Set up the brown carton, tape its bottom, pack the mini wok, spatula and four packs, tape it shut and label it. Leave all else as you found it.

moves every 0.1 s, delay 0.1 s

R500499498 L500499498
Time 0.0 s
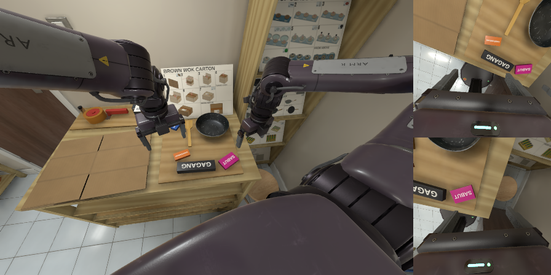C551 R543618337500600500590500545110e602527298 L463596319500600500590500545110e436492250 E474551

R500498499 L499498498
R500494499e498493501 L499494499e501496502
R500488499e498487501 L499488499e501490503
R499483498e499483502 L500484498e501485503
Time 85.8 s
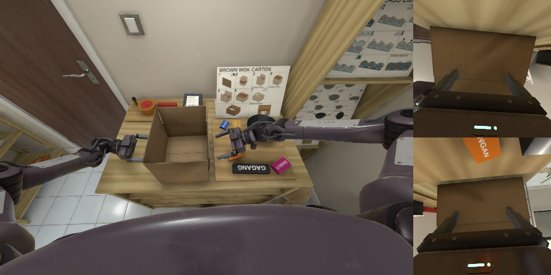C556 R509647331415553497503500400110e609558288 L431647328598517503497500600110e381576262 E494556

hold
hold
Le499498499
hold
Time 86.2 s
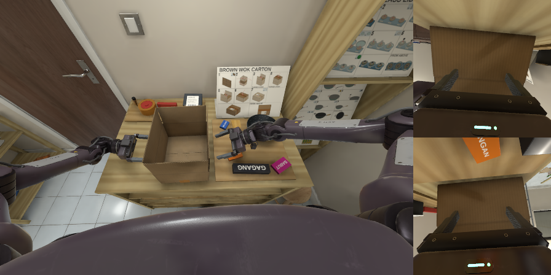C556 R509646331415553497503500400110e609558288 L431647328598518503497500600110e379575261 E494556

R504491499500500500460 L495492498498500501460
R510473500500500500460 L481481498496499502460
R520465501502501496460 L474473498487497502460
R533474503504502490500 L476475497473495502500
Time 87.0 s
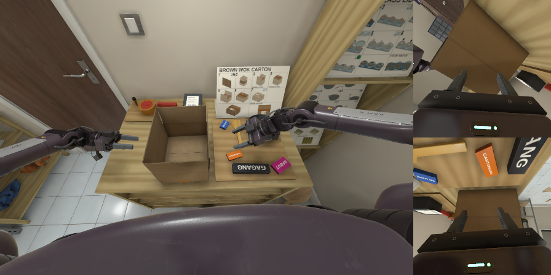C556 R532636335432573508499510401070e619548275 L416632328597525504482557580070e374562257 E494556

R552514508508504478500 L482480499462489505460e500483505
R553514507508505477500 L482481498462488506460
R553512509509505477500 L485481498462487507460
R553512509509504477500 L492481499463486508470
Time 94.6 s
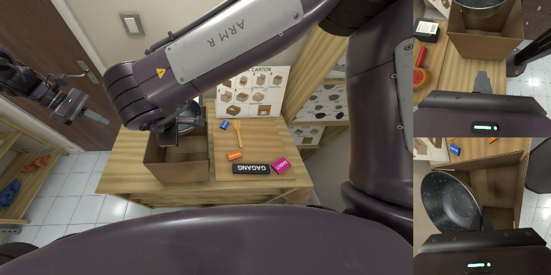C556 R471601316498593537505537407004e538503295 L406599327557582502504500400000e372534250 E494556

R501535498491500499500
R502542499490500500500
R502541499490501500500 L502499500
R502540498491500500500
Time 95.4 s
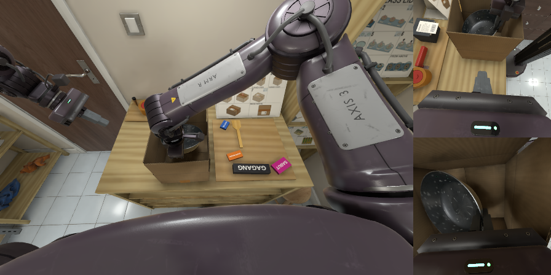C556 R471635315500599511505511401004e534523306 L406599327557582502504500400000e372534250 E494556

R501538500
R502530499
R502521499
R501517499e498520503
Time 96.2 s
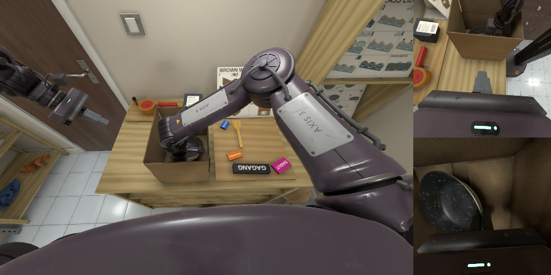C556 R471658316500599512505512401005e530543310 L406599327557582502504500400000e372534250 E494556

R502521498496500500530e500522501
R502515500e499516501
R502507499e500508500
Re500503500
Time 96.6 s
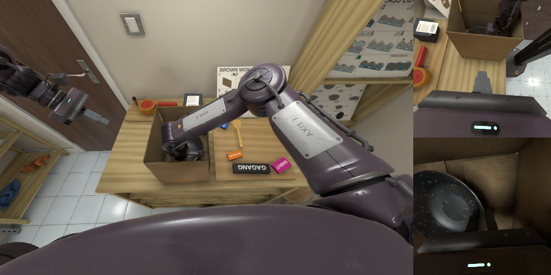C556 R471665316500599511505511401024e530550310 L406599328557582502504500400000e373534250 E494556

hold
hold
R501495498
R501477499
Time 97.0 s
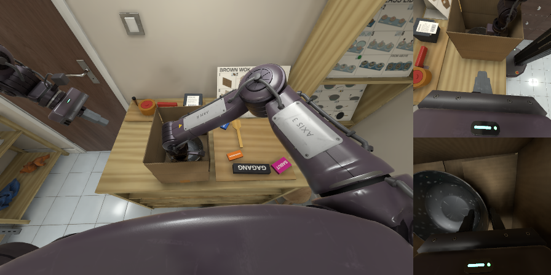C556 R471664316500600509505509401036e531550310 L406599327557582502504500400000e372534250 E494556

R501457499
R502449499
R502448498
R501448499500501500500
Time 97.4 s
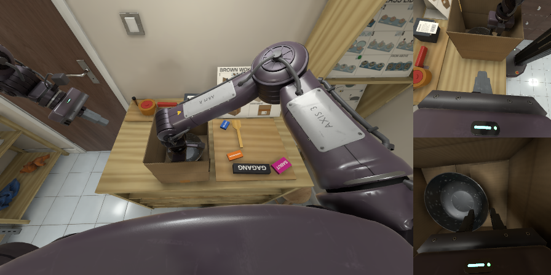C556 R471646315500600509505509401036e534540310 L406599327558582502504500400000e372534250 E494556

R502448499499503500500
R504449499498509500500
R505450499496516500500e508473493
R508450498495522500500e509468490
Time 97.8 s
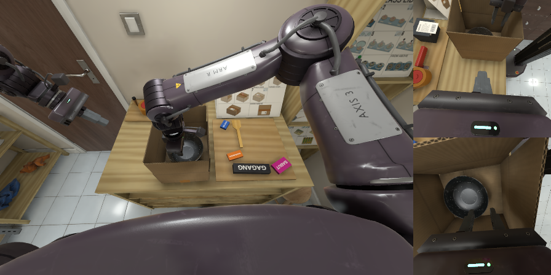C556 R472623315500600507495507400036e540528309 L406599327558582502504500400000e372534250 E494556

R514452497495528501500e515468489
R528467498496534501500e527473490
R543483499498538500500e538485494
R551494499499540500500e544495496
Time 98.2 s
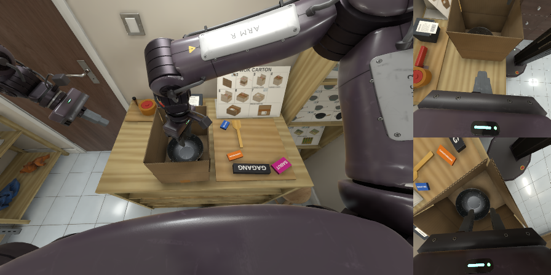C556 R481606315500600501450501413036e550514305 L406599327558582502504500400000e373534250 E494556

R553498500500540500500e545495493
R552499500500539500500e545500492
R551500499500538500500e546506491
R551505499500534499500e543508489
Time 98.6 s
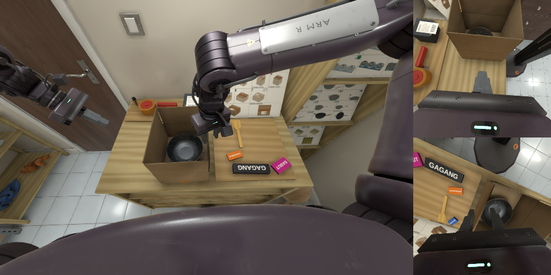C556 R503605315500600500409500458036e571512301 L406599327557582502504500400000e372534250 E494556

R551510499500529499500e539503484
R550515499500523500500e536506483
R548519499500519500500e536514485
R548521500500518500500e535518484
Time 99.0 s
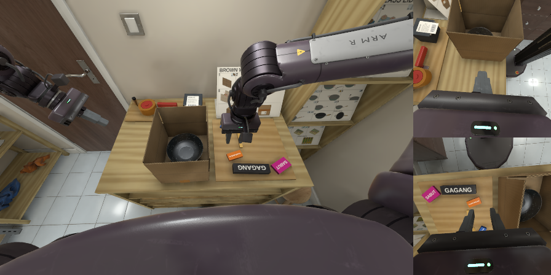C556 R525611315500600500400500499036e590515294 L406599327558582502504500400000e372534250 E494556

R548521500500518500500e534521482
R548520499500518499500e534525480
R548520498500517499537e532525477
R547520499501517500500e528523474
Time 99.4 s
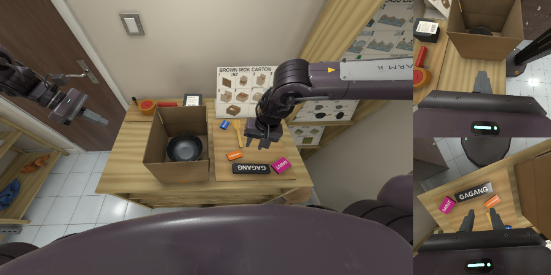C556 R546620315500600500404500527036e607525285 L406599327558582502504500400000e372534250 E494556

R547521500501518500500
R547521500500518499500
R547520499500517499500
R547520499500517500500e517529471
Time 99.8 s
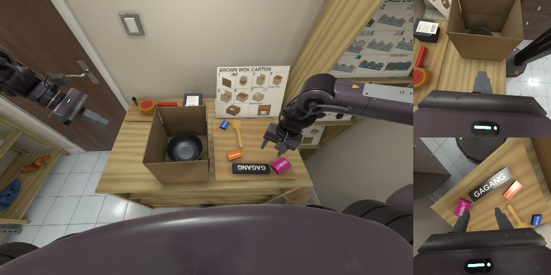C556 R567630316500600500415500552066e619536272 L405599327557582502504500400000e372534250 E494556

R546521499501518500500e513528472
R546524499501518499500e510520476
R541528500500519500500e506514484
R527536500500518500500e501508499
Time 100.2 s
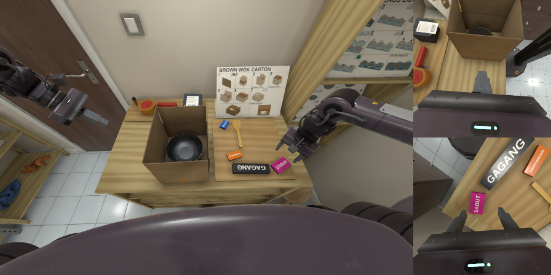C556 R589642316500600500436500576073e626549257 L405599328557582502504500400000e371534250 E494556

R513541500501516499500e498506509 Le501500504
R504527500501509499500e497503509
Re499501505
hold
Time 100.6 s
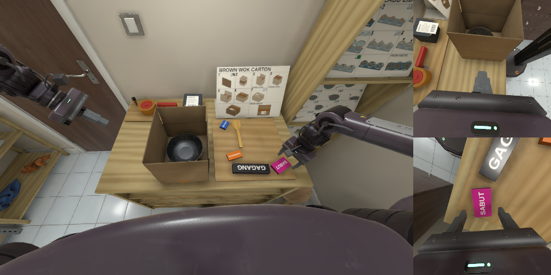C556 R593654316501600500448500585073e625551259 L405599328557582502504500400000e371535250 E494556

R500498497500500500500
R500501498
R499511499
R499522499500501501500
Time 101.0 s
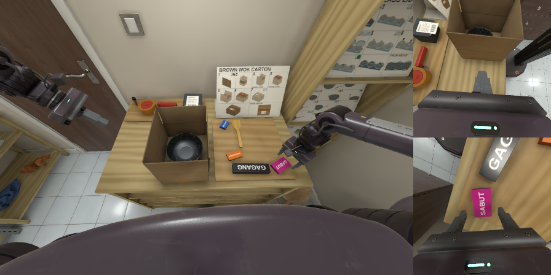C556 R593655316501600500448500585073e626551259 L405599328557582502504500400000e372535250 E494556

R500527498
R500526498
R500520498e495506511
R500513499e496507508
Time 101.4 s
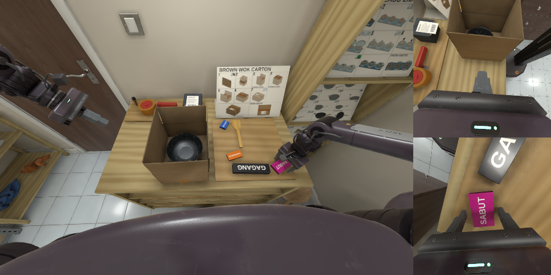C556 R593666315500600500449500586073e624552263 L405599327557582502504500400000e372535250 E494556

R500507499
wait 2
R500499499500500500460
R500499499500500500460
R500499499500500500460
hold
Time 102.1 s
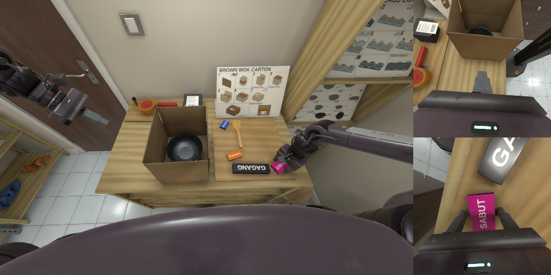C556 R593669316500600500449500586073e623554265 L405599328557582502504500400000e372535250 E494556

hold
R500499499500500500460
R500500499500500500490
R500500499500500500490
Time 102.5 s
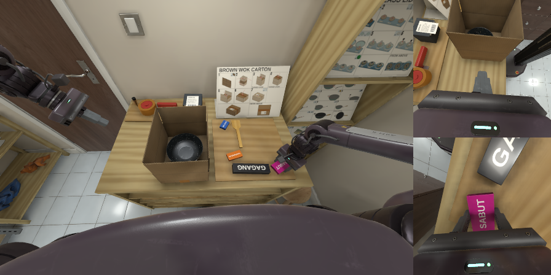C556 R593669316500600500449500586053e623554265 L405599328557582502504500400000e371535250 E494556

R499496499500500500490
R497478500
R493459501
R482456502
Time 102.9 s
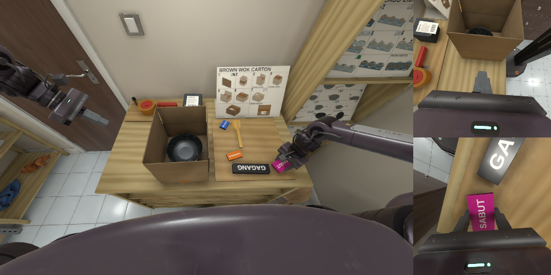C556 R592663316500600500448500586053e624553263 L405599327557582502504500400000e371535250 E494556

R470460503
R463465506
R460468507
R460470506e487490528
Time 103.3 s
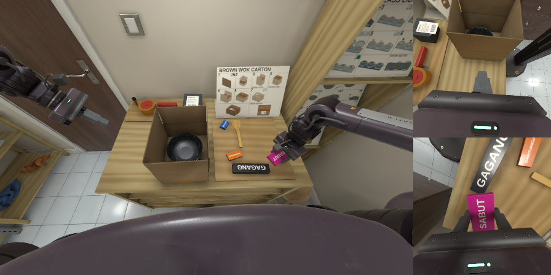C556 R578646318500600500449500586053e624551265 L405599328557582502504500400000e372535251 E494556

R460470505e485487530
R460469505e484483530
R460469505e480477531
R459469505e475468531
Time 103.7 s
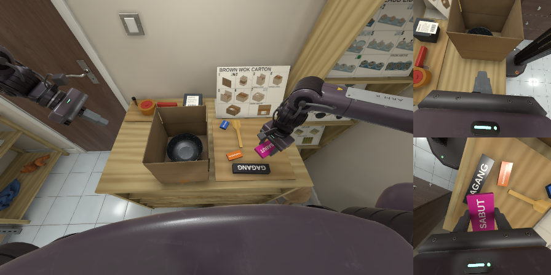C556 R560632321500600500449500586053e618545276 L405599327557582502504500400000e372535250 E494556

R460470506e471462528
R461470506e469465524
R461469505e468468521
R460469505e466470518
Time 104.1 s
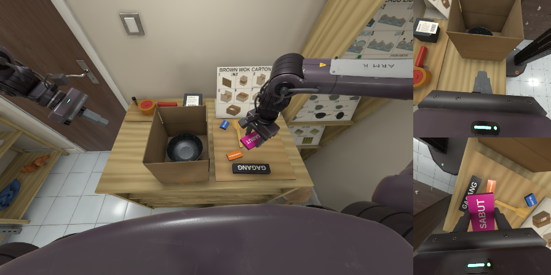C556 R543619324500600500449500586053e606530288 L406599327557582502504500400000e372535250 E494556

R460471506e463470515
R458476506e460473514
R455480507e459481516
R453488507e458491518
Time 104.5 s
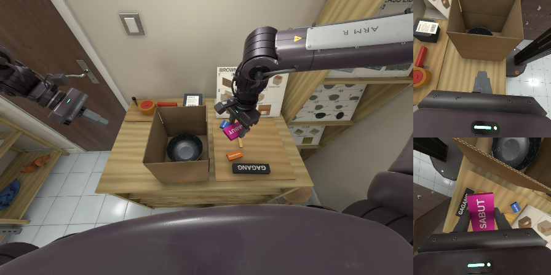C556 R524607327500600500449500586053e590516295 L406599327557582502504500400000e372535250 E494556

R452494507e455497518
R452498508e454501516
R452499508e453502513
R452500507e452503510
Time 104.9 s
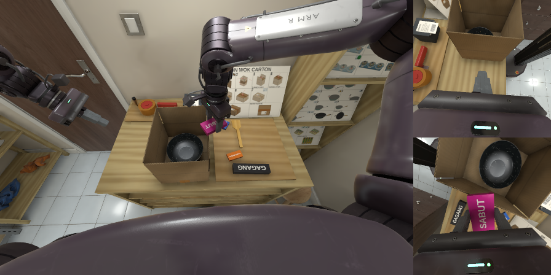C556 R502605330500600499449501586053e571514302 L406599327557582502504500400000e372535250 E494556

R452499507e450504506
R452502507
R453506507
R463520504
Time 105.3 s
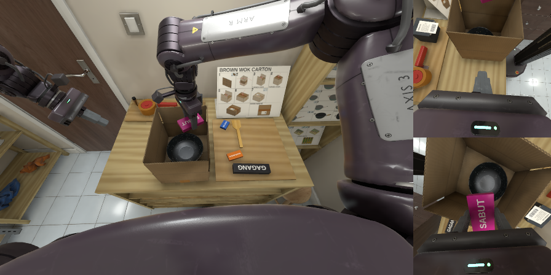C556 R479605334500600499449501586053e549515305 L406599327557582502504500400000e372535250 E494556

R475531502
R489522501
R498506499
hold
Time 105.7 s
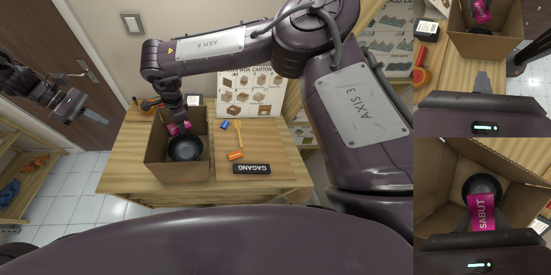C556 R470615335500600500448500586053e536523306 L406599327558582502504500400000e373535249 E494556

hold
hold
hold
R502500500
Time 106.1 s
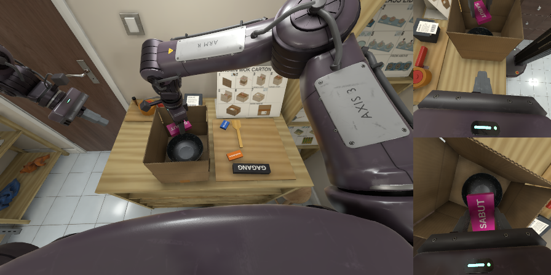C556 R469615335500600500448500586053e536523306 L406599327557582502504500400000e372535250 E494556

hold
hold
hold
hold
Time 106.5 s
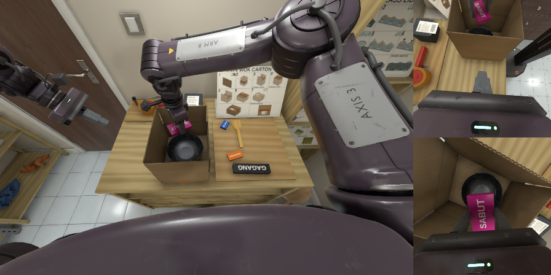C556 R470615335500600500448500586053e536523306 L406599327557582502504500400000e372535250 E494556

R502519499
R502538499
R501545499e491523505
R501544499e490524504
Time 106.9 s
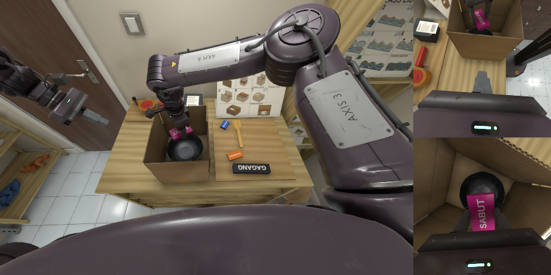C556 R470626336500600499449501586053e535528308 L406599327557582502504500400000e372535250 E494556

R501544498
R501543498
R501543499
R501543499e491535501
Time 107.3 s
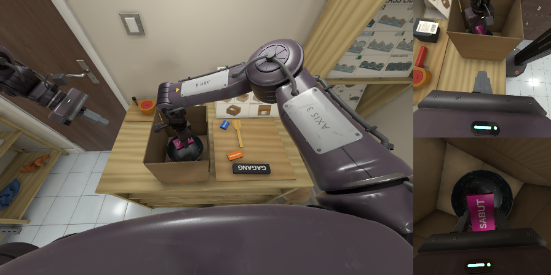C556 R470646335500600499448501586053e532539309 L406599327557582502504500400000e372535250 E494556

R501544499e493541498
R501541499e493540496
R501529499e494529495
R501516499e495518496
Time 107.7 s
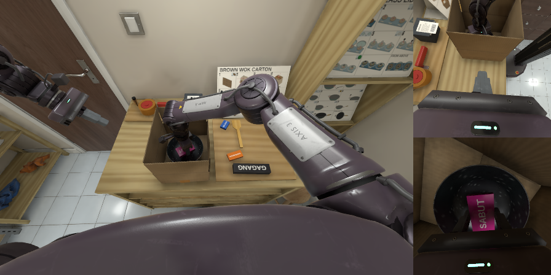C556 R470665335500600499449501586053e529555309 L406599327557582502504500400000e372535249 E494556

R502507498e496511498
R502503498501500500514e499508498
R502501499
hold
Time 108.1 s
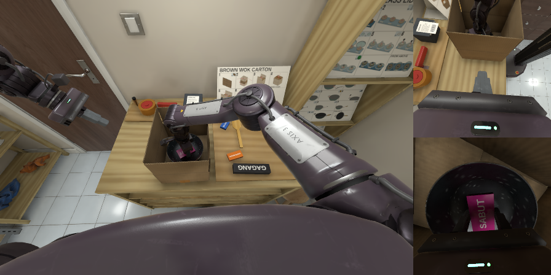C556 R470669335500600500448500586053e529561308 L406599327558582502504500400000e372535250 E494556

hold
hold
hold
R501495499
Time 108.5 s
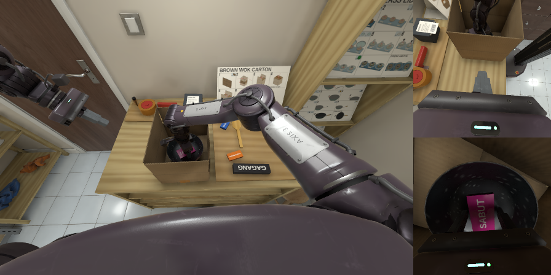C556 R470669335500600500449500586067e529561308 L406599327558582502504500400000e372535250 E494556

R501476499
R501456499
R502447499
R502446498
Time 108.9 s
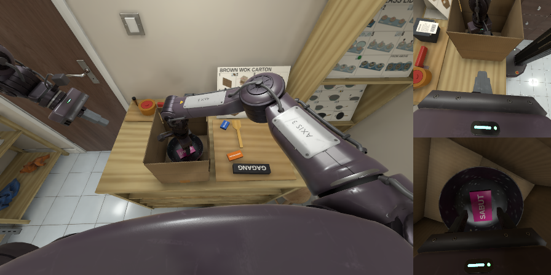C556 R470656335500600501448499586067e532555310 L406599327558582502504500400000e372535250 E494556

R502446499499500500500
R502447499e502468498
R502447499e500459494
R504447499500501500500e501455491
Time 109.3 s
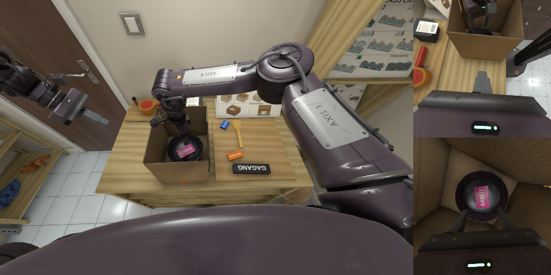C556 R470632335500600500448500586067e536541311 L406599327558582502504500400000e372535250 E494556

R509447499500502500500e504456489
R515450498500502500500e509461488
R528461497499503500500e523473493
R541474496499503500500e534478494
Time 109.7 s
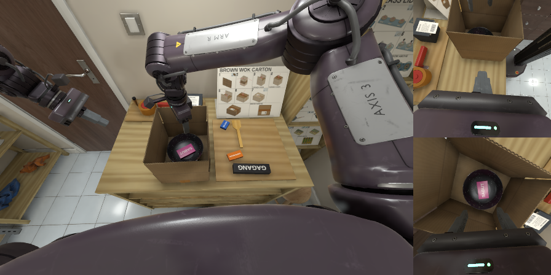C556 R475609335500600501451499587067e541521306 L406599327558582502504500400000e373535250 E494556

R550487495500503500500e540481493
R554496494500503500500e544490494
R554500494500503500500e544498495
R553503494500503500491e543501493
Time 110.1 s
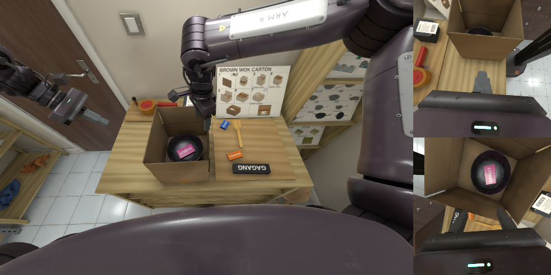C556 R499605333499600500456499590067e565513302 L406599327557582502504500400000e372535250 E494556

R549513494499504500500e538507494
R545523495499504499500e533512496
R538533496500503499500e525517499
R532541496500503500500e519520502
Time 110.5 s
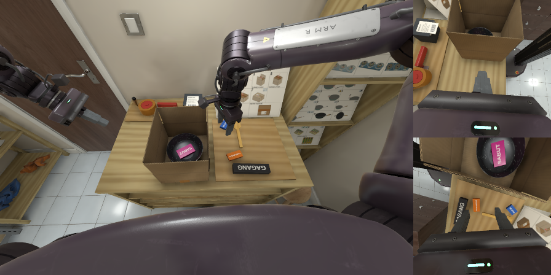C556 R517612332500600500460500592058e579515300 L406599327558582502504500400000e372535250 E494556

R530544496500503500500
R529545497500503500500e518528503
R526546497500503500500e516534504
R523546497e515536503
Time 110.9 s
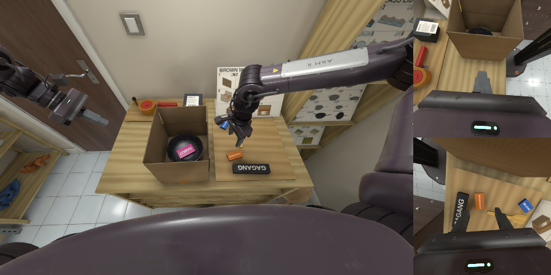C556 R530633330500600499465501594058e588526301 L406599327558582502504500400000e372535250 E494556

R516548498501502500500e507537505
R508547498e499535507
R503529498e497522505
R501508499e498508502
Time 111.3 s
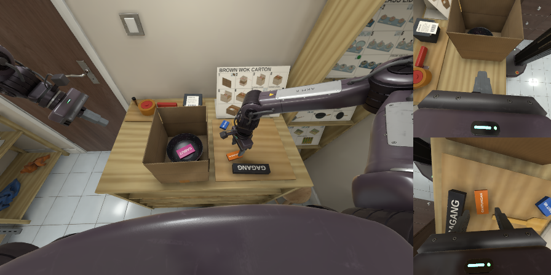C556 R535653329500600499467501594058e591542303 L406599327557582502504500400000e372535250 E494556

hold
R501499499500501500500
R501499499
hold
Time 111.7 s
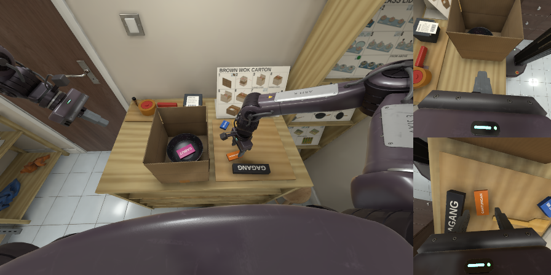C556 R535654330500600500468500595058e592544303 L406600327558582502504500400000e372535250 E494556

R500501499
R500511499e498513502
R501523499e497522503
R502528499e494521504
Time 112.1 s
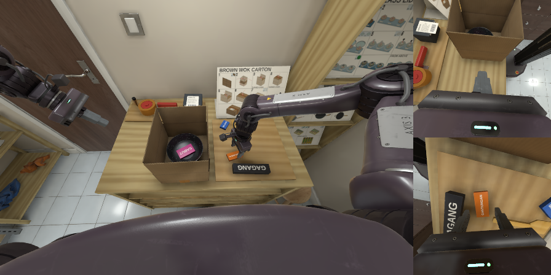C556 R535657330500600500468500595058e591546303 L406599327557582502504500400000e372535250 E494556

R501526499
R501521499
R501514499501500500500
R501507498
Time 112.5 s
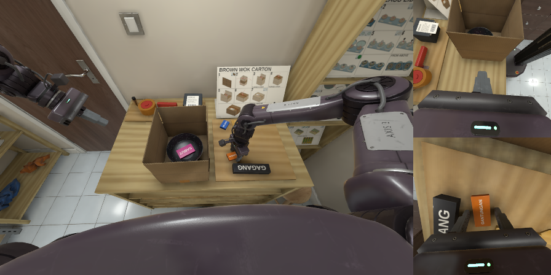C556 R535668330500600500468500595058e589553304 L406599327557582502504500400000e372535250 E494556

hold
hold
R501499499500500500460
R501499500500500500460
R501499500500500500460
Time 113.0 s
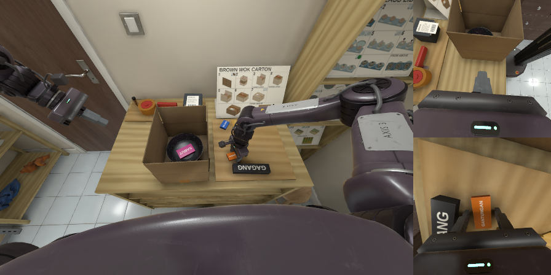C556 R535669330500600500468500595058e589554305 L406599327557582502504500400000e372535250 E494556

hold
R501500499500500500460
R501500498500500500490
R501496499500500501490
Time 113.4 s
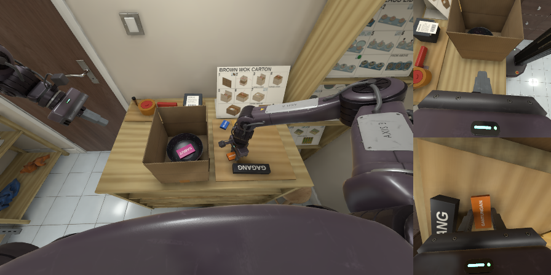C556 R535669330500600500468500595039e589554305 L406599327558582502504500400000e372535250 E494556

R500478499500500501490
R499459500
R496451499500498500500
R493450499500496499500e499474499
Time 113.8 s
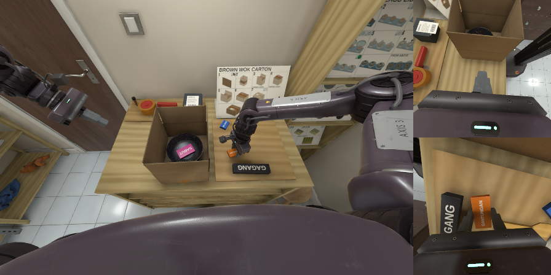C556 R535657330499600500467499594039e592549303 L406599327558582502504500400000e372535250 E494556

R491451500500496499500e496474500
R489452500499495500500e496476499
R489452500499495500500e495477499
R489452500500495500500e492472498
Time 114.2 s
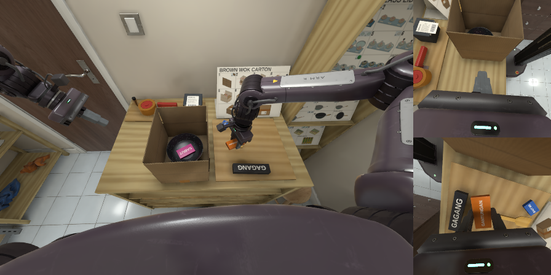C556 R530635330500600500460500592039e592538302 L406599327558582502504500400000e372535250 E494556

R489452500500494500500e489465496
R488453500500494500500e485461494
R481456501500495500500e481465496
R473462501500496500500e473469499
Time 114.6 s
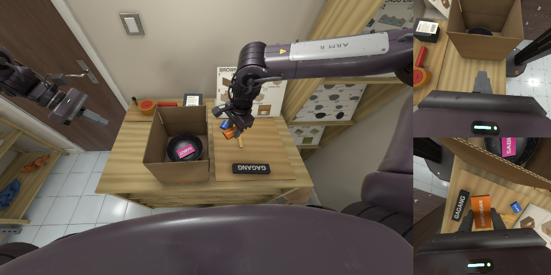C556 R524614331500600501453499588039e588523299 L406599327557582502504500400000e372535250 E494556

R464475502500497500500e464478505
R457488503500497500500e458491511
R453496504e455499513
R452499504500499501500e454502512
